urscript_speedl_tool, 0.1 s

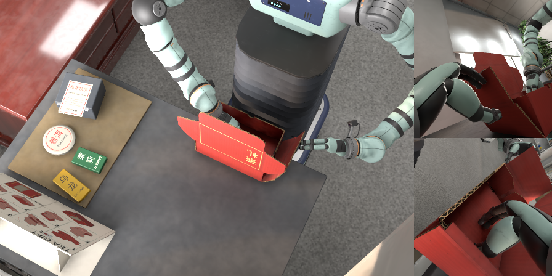R 61 1604 749, -5 99 -9, 90 0 -44, 39, tips 13 13 104, 18 65 106, 4 65 105. L 287 1526 678, -92 37 12, 39 85 35, 53, tips 12 -6 104, 17 -72 105, 3 -72 105. Base. Camera 2420, 0 91 42, 100 0 0

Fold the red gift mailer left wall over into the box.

speedl(in_tool([0.000, 0.000, 0.000, 0.00, 0.00, 0.00]), a=5) # right
rq_move(120) # right
set_thumb([0.000, 0.000, 0.000]) # right
set_index([0.000, 0.000, 0.000]) # right
set_middle([0.000, 0.000, 0.000]) # right
speedl(in_tool([-0.002, -0.051, 0.053, -0.26, 0.08, 0.62]), a=5) # left
rq_move(84) # left
set_thumb([0.000, 0.000, 0.000]) # left
set_index([0.000, 0.000, 0.000]) # left
set_middle([0.000, 0.000, 0.000]) # left
set_base([0.000, 0.000, 0.00])
